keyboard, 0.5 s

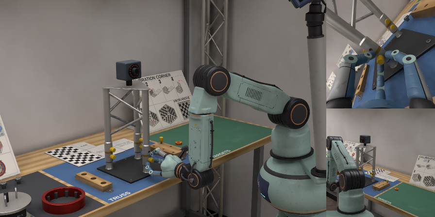R -49 633 1647, -70 0 72, 13 99 12, 26, tips 0 -21 146, 18 10 146, -19 11 146. Base. Camera 698, 0 25 97, 100 1 0

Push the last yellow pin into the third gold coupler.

> d23 r2 s17 k3 e1 z4
